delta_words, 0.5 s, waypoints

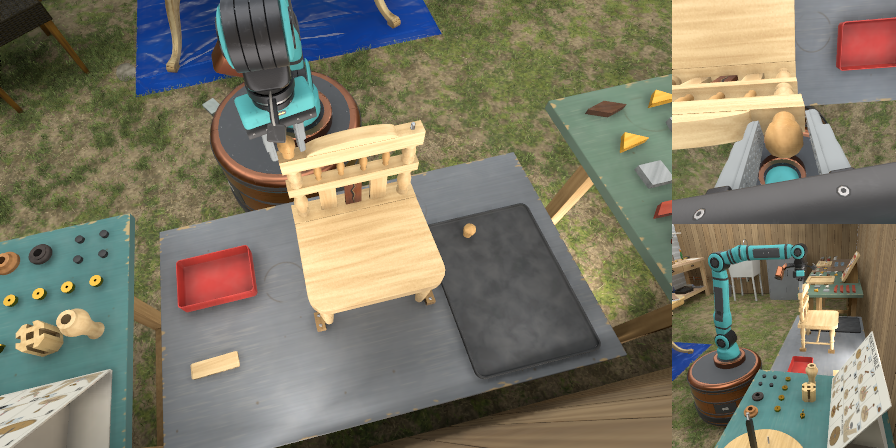R -116 540 435, 0 100 0, -93 0 -38, 40. Base. Camera 970, -5 88 46, 100 6 0

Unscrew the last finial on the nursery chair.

R right 1 cw 1 close 40 B500500500
